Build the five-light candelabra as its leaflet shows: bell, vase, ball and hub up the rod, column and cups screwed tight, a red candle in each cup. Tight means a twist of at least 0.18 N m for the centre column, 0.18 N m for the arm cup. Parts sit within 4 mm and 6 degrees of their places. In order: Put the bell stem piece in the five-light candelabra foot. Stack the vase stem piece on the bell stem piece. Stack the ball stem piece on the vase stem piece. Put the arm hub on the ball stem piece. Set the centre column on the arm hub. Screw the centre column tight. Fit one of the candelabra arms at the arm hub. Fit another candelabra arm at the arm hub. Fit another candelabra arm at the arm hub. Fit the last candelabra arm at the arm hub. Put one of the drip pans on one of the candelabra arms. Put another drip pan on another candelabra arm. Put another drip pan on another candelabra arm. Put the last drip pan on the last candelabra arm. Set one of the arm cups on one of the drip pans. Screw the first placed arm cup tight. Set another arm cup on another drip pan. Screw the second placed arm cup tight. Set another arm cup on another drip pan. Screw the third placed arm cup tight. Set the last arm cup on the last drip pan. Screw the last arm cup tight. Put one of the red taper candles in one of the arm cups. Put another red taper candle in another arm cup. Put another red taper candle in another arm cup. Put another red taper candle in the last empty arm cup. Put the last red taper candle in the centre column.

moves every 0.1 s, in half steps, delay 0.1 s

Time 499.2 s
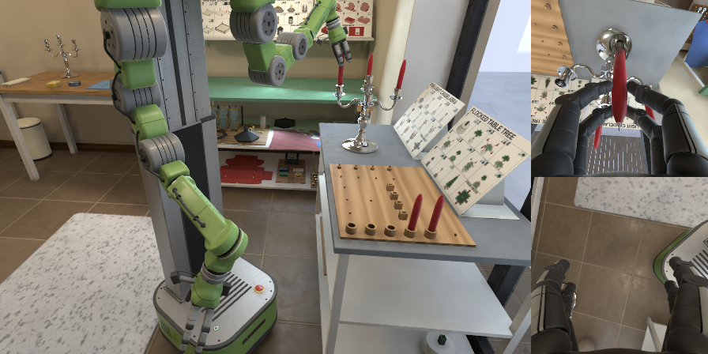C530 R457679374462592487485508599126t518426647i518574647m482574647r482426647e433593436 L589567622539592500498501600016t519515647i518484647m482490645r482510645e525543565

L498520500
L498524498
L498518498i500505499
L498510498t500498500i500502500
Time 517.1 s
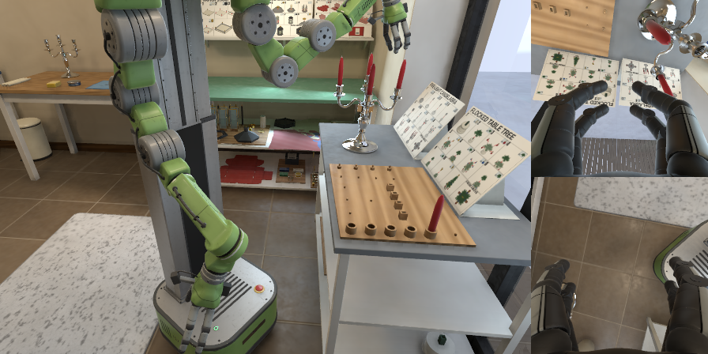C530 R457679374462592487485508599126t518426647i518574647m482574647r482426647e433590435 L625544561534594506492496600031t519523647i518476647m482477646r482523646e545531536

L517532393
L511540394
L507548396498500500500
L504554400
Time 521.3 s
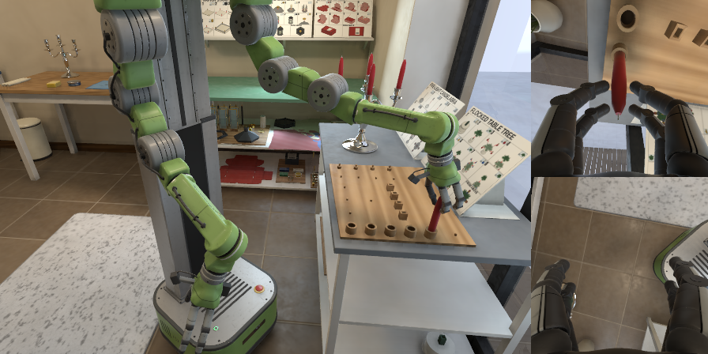C530 R457679374462592487485508599126t518426647i518574647m482574647r482426647e433590436 L632636441534594503491500600022t519518647i518481647m482480647r482520647e547564481

L498502502t500497500i500504500m500505500r500496500
Li500505500m500504500
Lt500502501i500498501m500502501r500498501
Lt500499499i500503499m500501499r500499499
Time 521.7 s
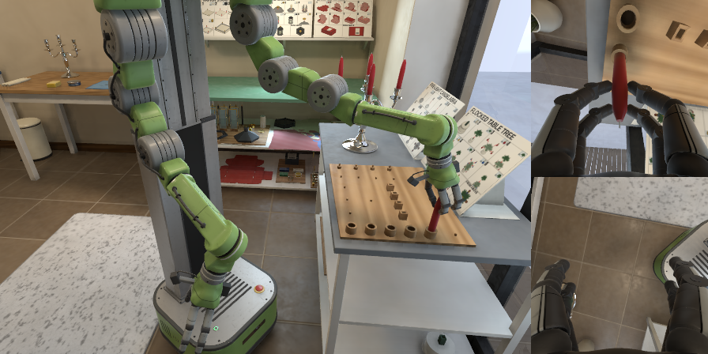C530 R456679374463592487485508599126t518426647i518574647m482574647r482426647e433590436 L632637441535594503491500600018t519517647i518483647m482485646r482516647e547565481

Lt500495498i500508497m500506498r500494497
Lt500490496i500513495m500511495r500490495
Li500513495r500490496
Lt500491497i500513495m500508497r500492497
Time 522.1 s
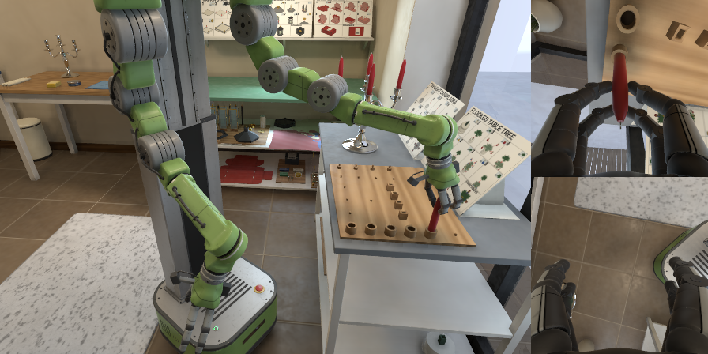C530 R457679374462592487485508599126t518426647i518574647m482574647r482426647e433590436 L632637441534594503491500600016t519516646i518484646m482492643r482509643e547565481

Lm500504499r500496499
L498492500
L498472500
Re502498498 L498446502e498496502
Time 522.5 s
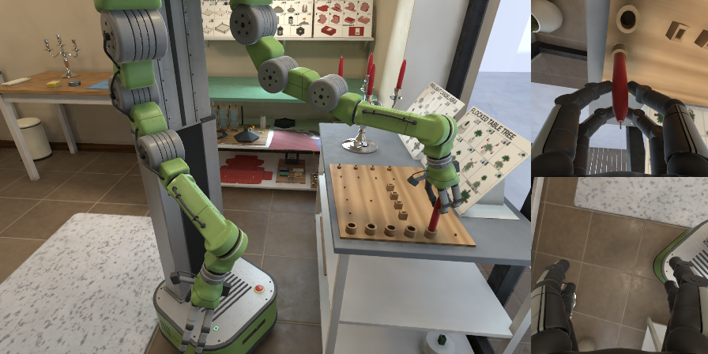C530 R456679374462592487485508599126t518426647i518574647m482574647r482426647e433590436 L632637441534594503491500600016t519516646i518484646m482494643r482507643e547565481

L497422510e496492506
L497410522e495490512
Re500506500 L495404542500502500500e495486522
L494406562e494488530
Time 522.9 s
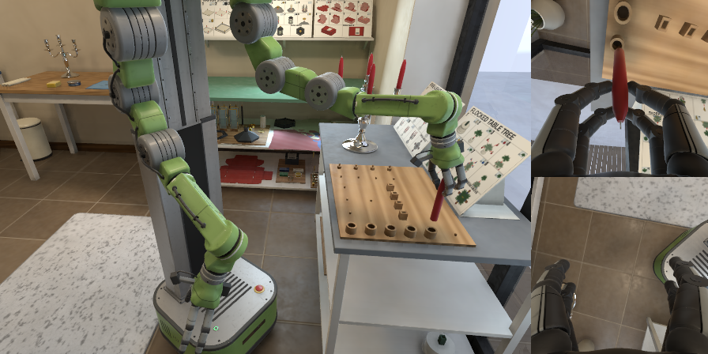C530 R456679374462592487485508599126t518426647i518574647m482574647r482426647e433589435 L632620443535594502492501600016t519516646i518484646m482494643r482507643e545564483

L495412578
L496418586
L494428594502500502500
L494430598
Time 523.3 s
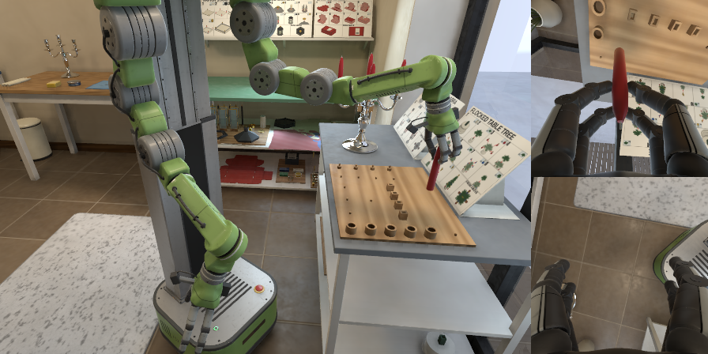C530 R456679374462592487485508599126t518426647i518574647m482574647r482426647e433590436 L631603459535594502493501600016t519516646i518484646m482494643r482507643e542563491

L493436604
L493442606
L493446608
L493450610
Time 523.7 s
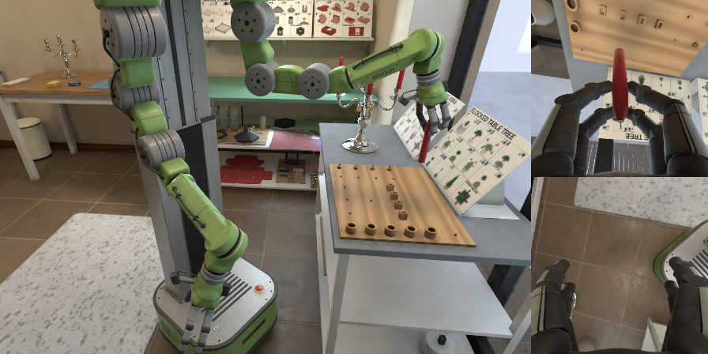C530 R456679374462592487485508599126t518426647i518574647m482574647r482426647e433590436 L630590480535594502493500600016t519516646i518484646m482494643r482507643e540561500

L493452610500502502500
L493454610
L493456612
L493456610502500500500
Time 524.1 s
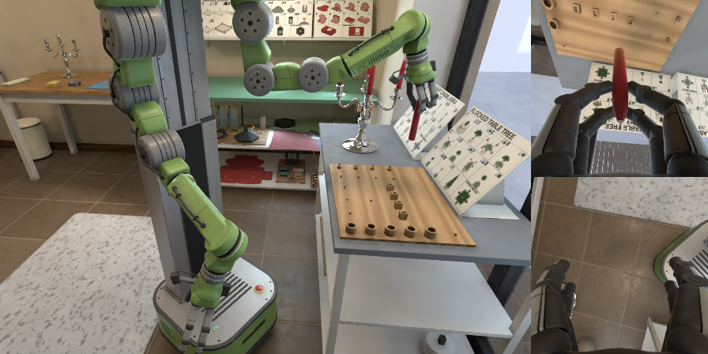C530 R457679374462592487485508599126t518426647i518574647m482574647r482426647e433590435 L629581503534594501494501600016t519516646i518484646m482494643r482507643e539558510

L493454610
L493454608
L491454610
L491456610
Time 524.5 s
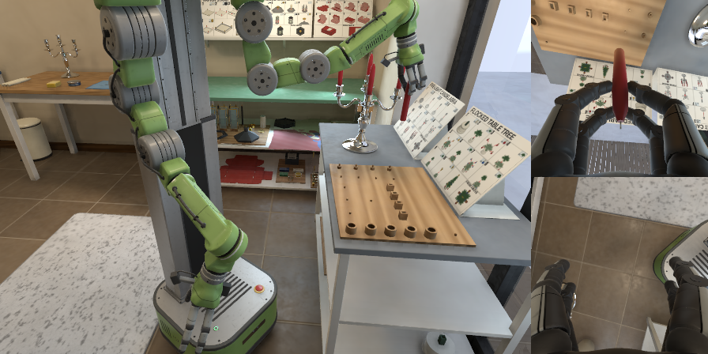C530 R457679374462592487485508599126t518426647i518574647m482574647r482426647e433590435 L628572526534594502494500600016t519516646i518484646m482494643r482507643e540553519

L491454610502502500500
L491456610
L491458610
L491458610
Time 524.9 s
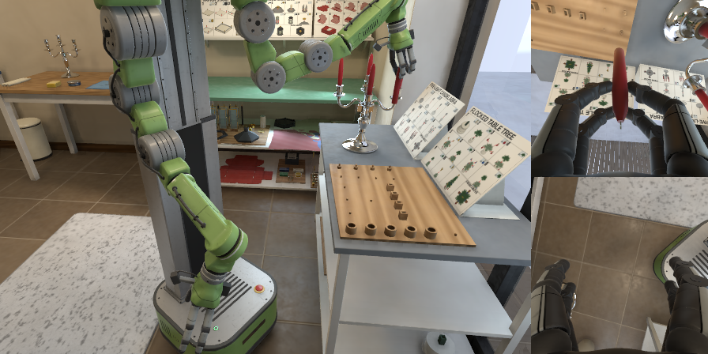C530 R457679374462592487485508599126t518426647i518574647m482574647r482426647e433590435 L627563549534594501495500600016t519516646i518484646m482494643r482507643e542546529

L491458610
L491460610
L491462610
L491464612e518468563
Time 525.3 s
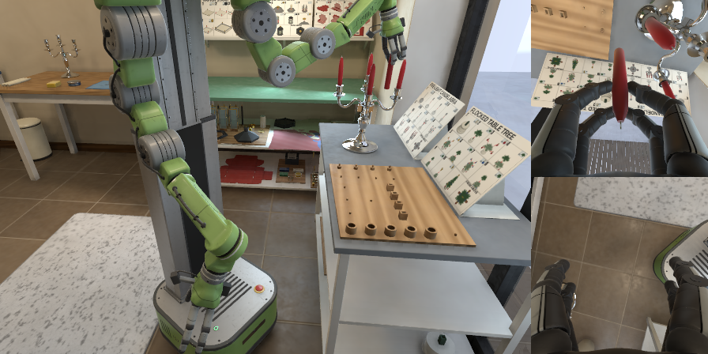C530 R457679374462592487485508599126t518426647i518574647m482574647r482426647e433590435 L626555572534594501496500600016t519516646i518484646m482494643r482507643e545538541

L491466612500502498500
L491470614
L491474614502500498500
L491480612
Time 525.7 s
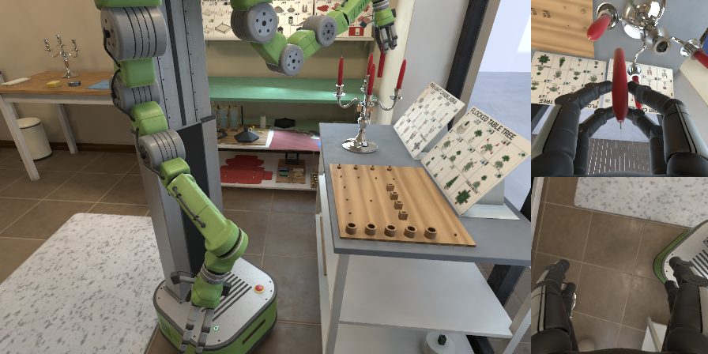C530 R457679374462592487485508599126t518426647i518574647m482574647r482426647e433590435 L625549595534594500497501600016t519516646i518484646m482494643r482507643e548529555

L490488598
L491494576502500498500
L495498542
hold
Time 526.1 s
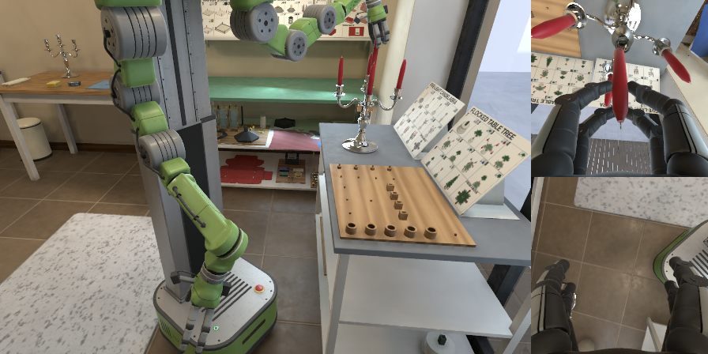C530 R457679374462592487485508599126t518426647i518574647m482574647r482426647e433590435 L623547614534594500497501600016t519516646i518484646m482494643r482507643e549521567

L498498498
hold
hold
hold
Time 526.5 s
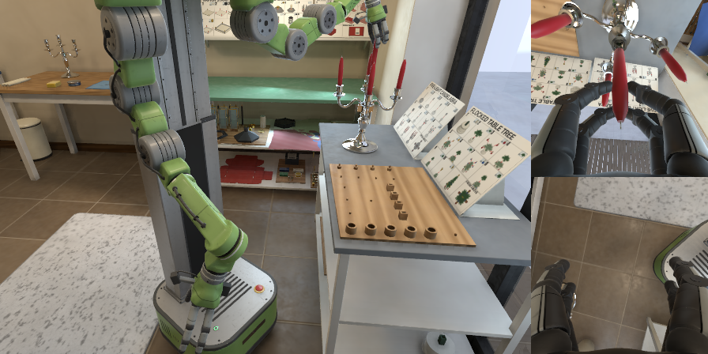C530 R457679374462592487485508599126t518426647i518574647m482574647r482426647e433590435 L623547615534594501497500600016t519516646i518484646m482494643r482507643e549521568

hold
hold
L496498498
hold
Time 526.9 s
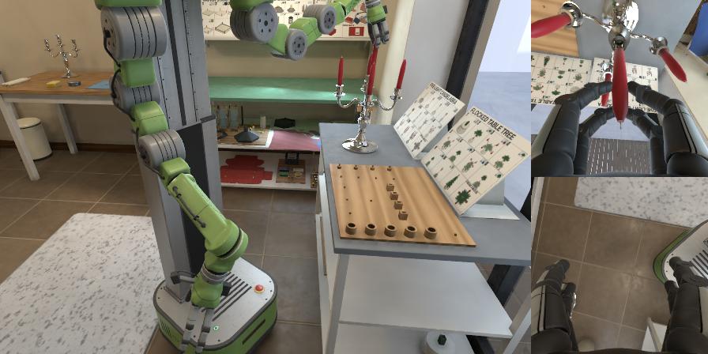C530 R457679374462592487485508599126t518426647i518574647m482574647r482426647e433590435 L623547615534594501497500600016t519516646i518484646m482494643r482507643e549521568

hold
hold
L490508497502500500500
L482518495504500498500
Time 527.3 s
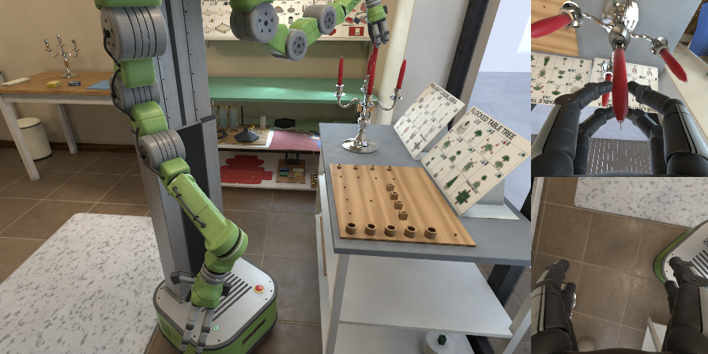C530 R457679374462592487485508599126t518426647i518574647m482574647r482426647e433590435 L623547614534594501497500600016t519516646i518484646m482494643r482507643e549521567

L484522495
L492516497
hold
hold
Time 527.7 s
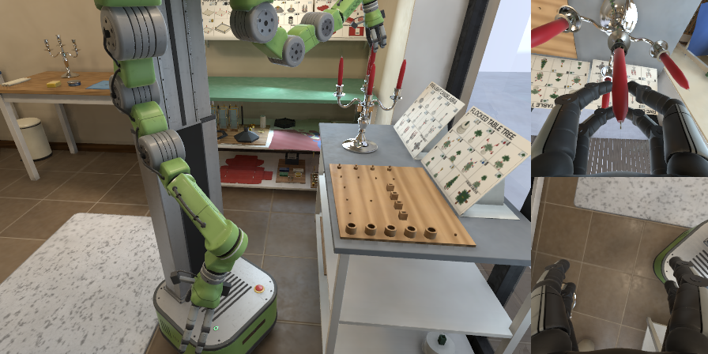C530 R457679374462592487485508599126t518426647i518574647m482574647r482426647e433590435 L621552614535594503497498600016t519516646i518484646m482494643r482507643e548527566

hold
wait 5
L494498500
L494502500
L496508500
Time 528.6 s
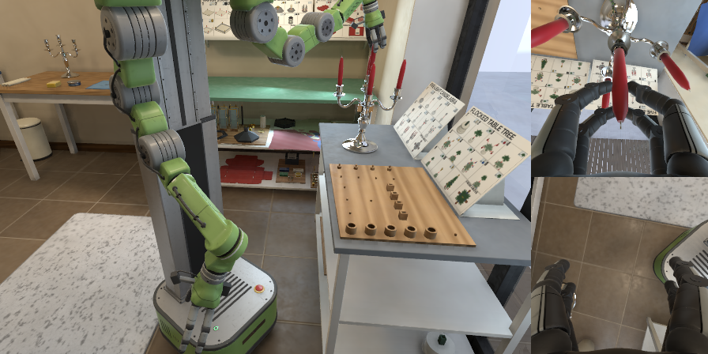C530 R457679374462592487485508599126t518426647i518574647m482574647r482426647e433590435 L621552614535594503497498600016t519516646i518484646m482494643r482507643e548527566

L496514500
L496510500
hold
hold
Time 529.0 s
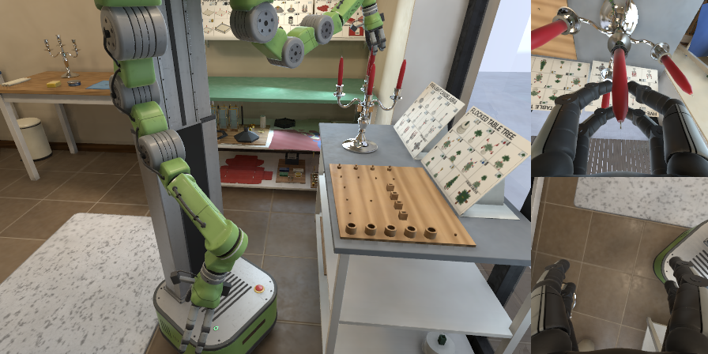C530 R457679374462592487485508599126t518426647i518574647m482574647r482426647e433590435 L621554614535594503497498600016t519516646i518484646m482494643r482507643e547529566

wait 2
L496510498
L498520498
L498524500
L496516500t500493498i500510497m500503499r500497499
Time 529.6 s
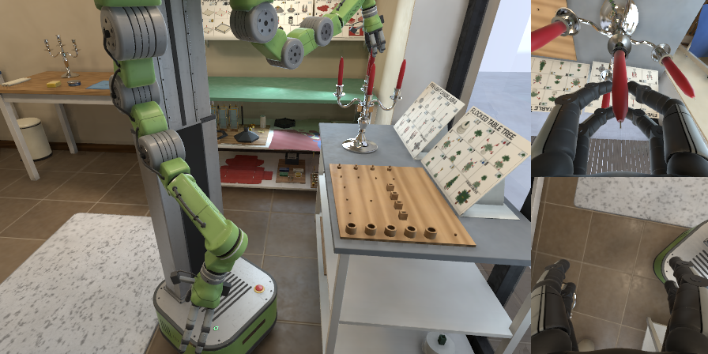C530 R457679374462592487485508599126t518426647i518574647m482574647r482426647e433590435 L621557614535594503497498600016t519516646i518484646m482494643r482507643e547531566

L496510500t500498499i500503499m500501500r500499500
Lt500501500i500499500m500499500r500501500
Li500499500m500499500r500501500
Lt500502500i500498500m500498500r500502500
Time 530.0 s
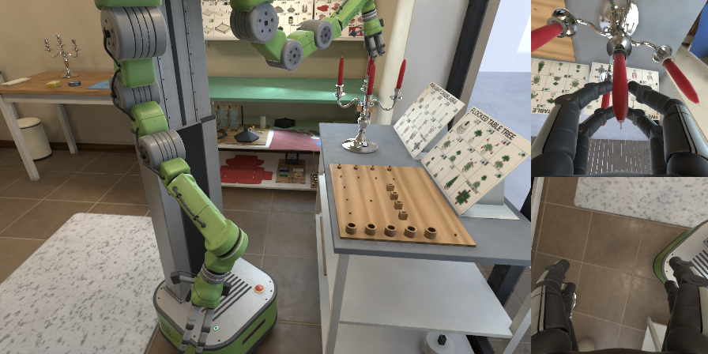C530 R457679374462592487485508599126t518426647i518574647m482574647r482426647e433590435 L621559614535594503497498600018t519517647i518483646m482493644r482508643e547533566

Lt500502500i500498500m500497500r500503500
Lt500506500i500494500m500491501r500509501
Lm500488502r500511502
Lm500488502r500511502
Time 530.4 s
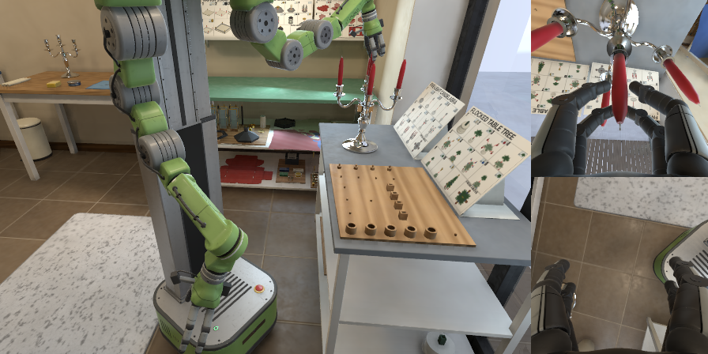C530 R457679374462592487485508599126t518426647i518574647m482574647r482426647e433590435 L621559614535594503497498600026t519521647i518480647m482488644r482513644e547533566

Lm500492502r500508502
Lm500495501
Lm500497501r500503501
hold
hold
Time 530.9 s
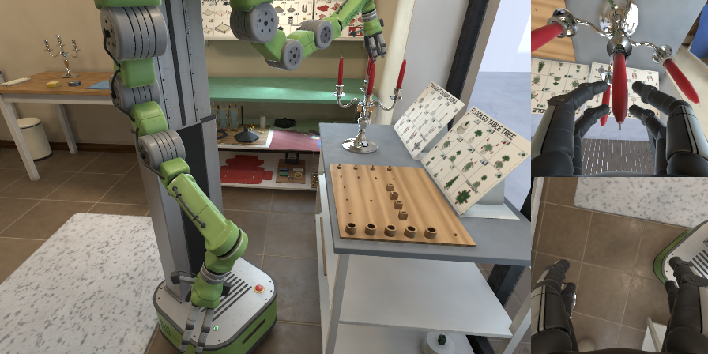C530 R457679374462592487485508599126t518426647i518574647m482574647r482426647e433590435 L621559614535594503497498600031t519524647i518477647m482477646r482523646e547533566

L496486500t500506500i500494500m500494500r500506500
L496472500t500511500i500489500m500488500r500512500
L496452500t500516500i500484500m500483500r500516500
L496440500t500517500i500482500m500482500r500518500
L496432500
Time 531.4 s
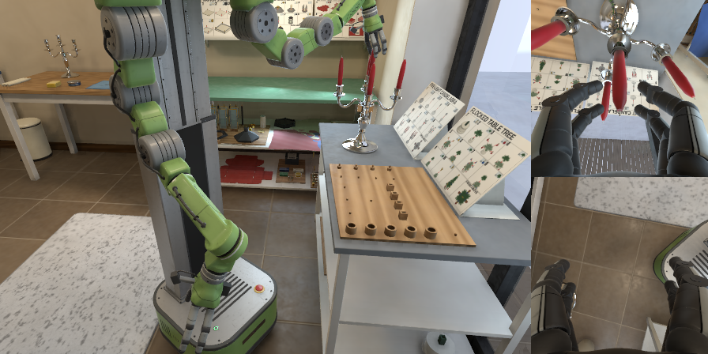C530 R457679374462592487485508599126t518426647i518574647m482574647r482426647e433590435 L621555614535594503497498600050t519534647i518468647m482468647r482532646e547529566

L496434498
L496448498
L496464500
L496480500
